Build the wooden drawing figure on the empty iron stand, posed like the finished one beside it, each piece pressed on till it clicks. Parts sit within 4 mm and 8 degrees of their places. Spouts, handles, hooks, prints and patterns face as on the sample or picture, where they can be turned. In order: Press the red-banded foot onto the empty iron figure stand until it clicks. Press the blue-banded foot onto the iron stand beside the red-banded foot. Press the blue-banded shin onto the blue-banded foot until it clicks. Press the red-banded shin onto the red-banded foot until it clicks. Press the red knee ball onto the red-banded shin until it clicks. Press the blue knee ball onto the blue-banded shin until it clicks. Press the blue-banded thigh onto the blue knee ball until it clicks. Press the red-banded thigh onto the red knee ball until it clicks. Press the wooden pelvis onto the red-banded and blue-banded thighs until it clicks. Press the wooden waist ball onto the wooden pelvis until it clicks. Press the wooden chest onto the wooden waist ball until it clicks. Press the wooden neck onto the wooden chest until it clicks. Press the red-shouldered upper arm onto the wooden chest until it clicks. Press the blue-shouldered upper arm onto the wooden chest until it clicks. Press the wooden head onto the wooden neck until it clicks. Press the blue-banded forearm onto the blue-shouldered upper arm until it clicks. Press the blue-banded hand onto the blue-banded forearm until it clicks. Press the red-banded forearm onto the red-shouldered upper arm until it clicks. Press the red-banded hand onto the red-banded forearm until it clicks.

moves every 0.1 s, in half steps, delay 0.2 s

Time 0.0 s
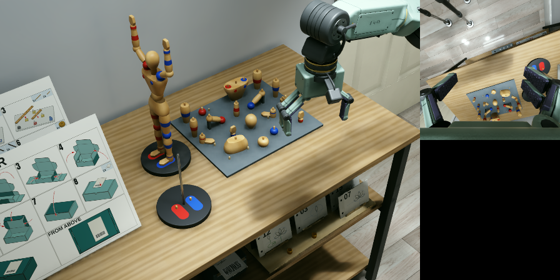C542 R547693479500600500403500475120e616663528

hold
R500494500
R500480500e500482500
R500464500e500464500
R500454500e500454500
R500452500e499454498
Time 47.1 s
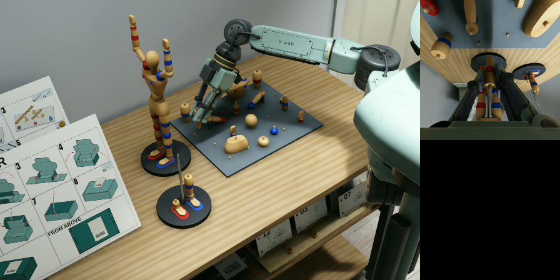C542 R482732542452581465558499419021e596691529

R511428421498496502500
R503432418500496502500
R491436414
R480442411500496500500e486470497
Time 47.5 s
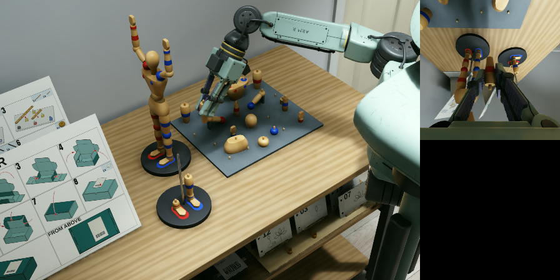C542 R486716526452580464560499420021e602682526

R468454408500496502500e474468498
R458462408500498502500e466464498
R450468409e454460497
R444476409500500502500e446466497
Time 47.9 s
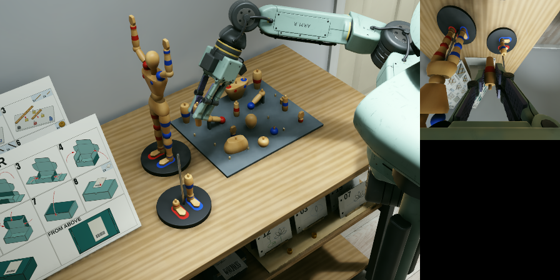C542 R481704506453580463562500421021e597674526

R439486414e438468496
R439500416e434472494
R445528425500502500500e440486496
R458556442e454500499
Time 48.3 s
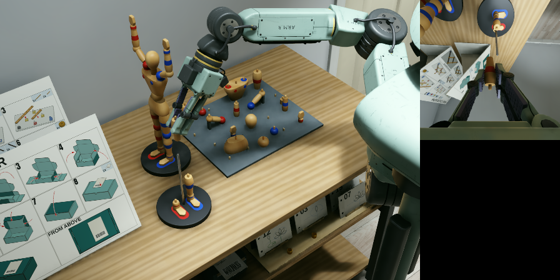C542 R468699486452580464562501421021e583666525

R487582477500500500500e484522507
R514594507
R528590524
R526574524502498498500
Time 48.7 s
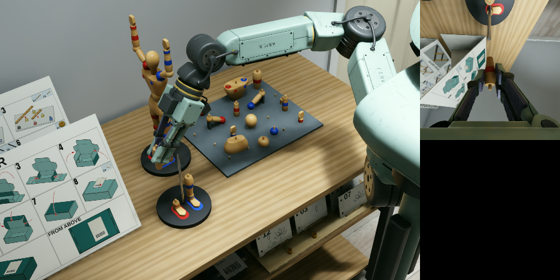C542 R462713477453581464561501421021e578669526

R519556517
R511540511
R506520506
R502506502
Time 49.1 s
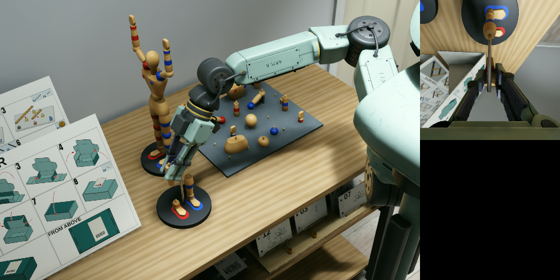C542 R467729481454581464562500421021e582675527

hold
hold
R500514500
R500528500498500500500
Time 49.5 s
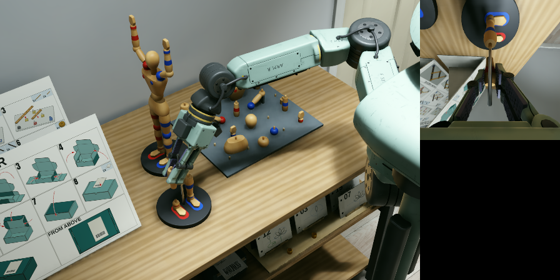C542 R467730482454581464562501421021e582675527

R500536500
R500536500498500498500
R500532500
R500522500
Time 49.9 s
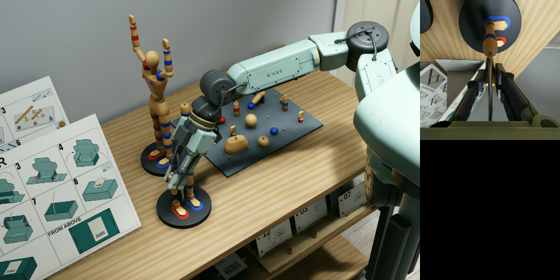C542 R467737482454581463562499421021e582679528

R500514500
R500510500
R500510500
R500510500
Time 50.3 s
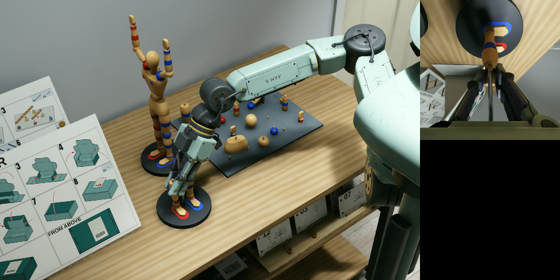C542 R467741482454581463562499421021e581680528

hold
hold
hold
R500508500e500512502
R500516500
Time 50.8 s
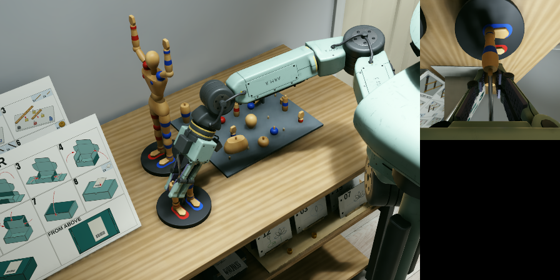C542 R467742482454581463562499421021e581680528

R500516500
R500514500
hold
hold
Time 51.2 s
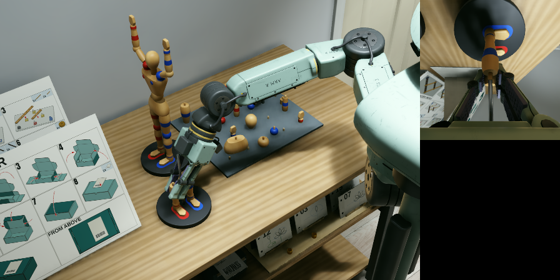C542 R467743482454580463562499421021e581682529

R500506500
R500500500
R500498500
hold
hold
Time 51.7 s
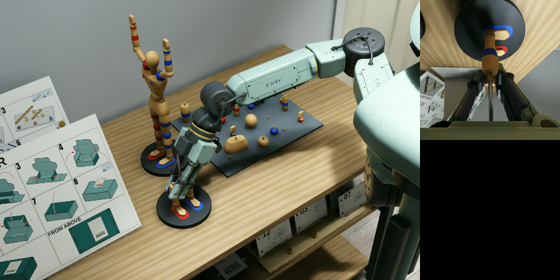C542 R467743482454581463562499421021e581682529

R500498500500500500517
hold
hold
hold
hold
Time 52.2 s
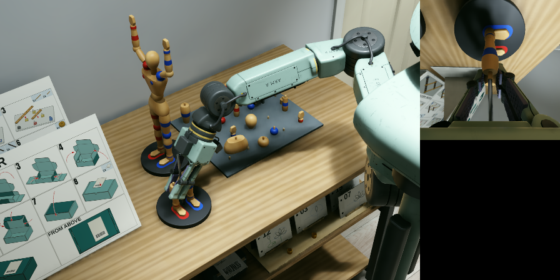C542 R467743482454581463562499421029e581682529

hold
R500490500
R500472500
R502448500
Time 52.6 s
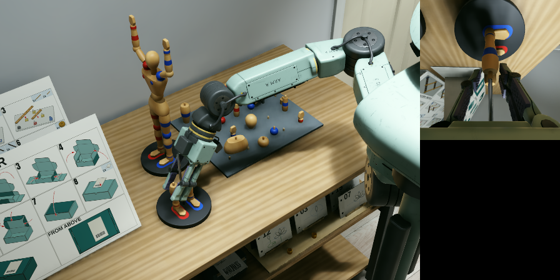C542 R467743482454581463562499421038e581681529

R502428500500500498500
R502414502500502496500
R502400502500502496500
R506394508500502496500e503458488
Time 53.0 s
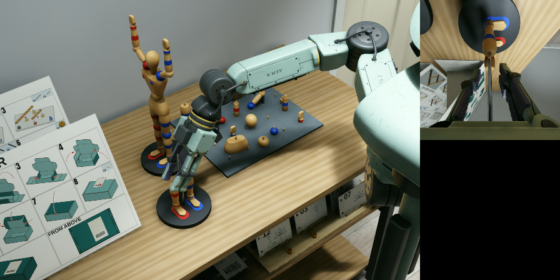C542 R467730482455581463562499421038e582674527

R511396513500502496500e503464488
R518400527502502494500e509464487
R527410540503500492500
R536428560505500492500
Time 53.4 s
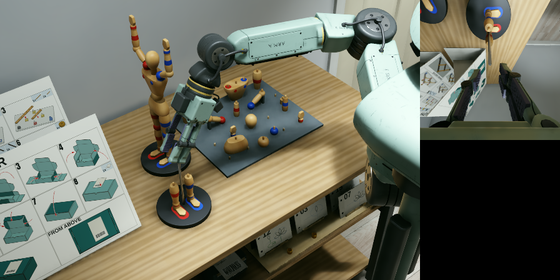C542 R469707484457583465560497420038e584665524

R545456577509502491500
R548482589509502489500
R546506597509500489500
R536526598509500489500
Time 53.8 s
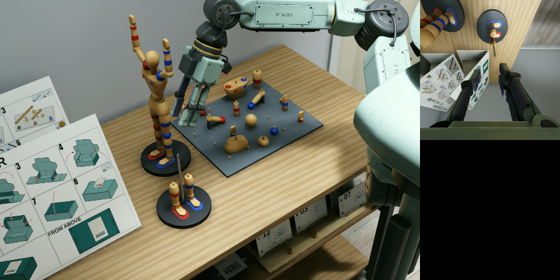C542 R478693498462587470559498419038e590660522

R526538599509502487500
R516548595509502487500
R506556594509502487500e477524511
R498564592509502487500
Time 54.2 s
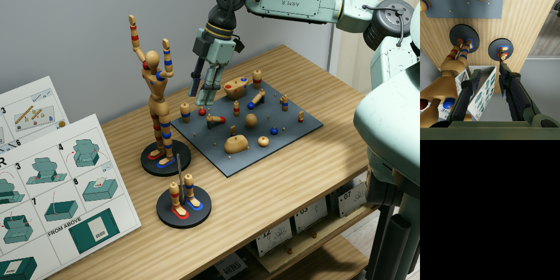C542 R485699519469592475558498419038e591662522

R491566589509500487500
R489568589509500489500
R491568585509500489500
R491568585509502491500
